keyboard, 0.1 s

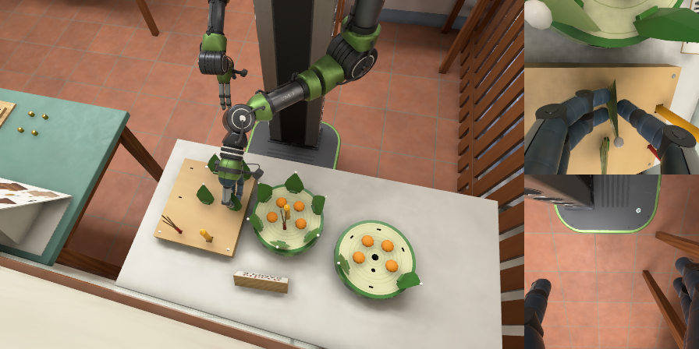R -210 972 821, 0 100 1, -16 1 -99, 126, tips 0 -75 146, 12 74 147, -12 74 147. L -158 842 321, -10 92 -39, -25 -40 -88, 5, tips 0 14 146, 12 -9 147, -12 -9 147. Base. Camera 1713, -8 90 43, 100 9 0

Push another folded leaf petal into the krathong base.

L> d1 r8 w1 x5 thumb 0 -11 -6 index 0 8 -4 middle 0 9 -4
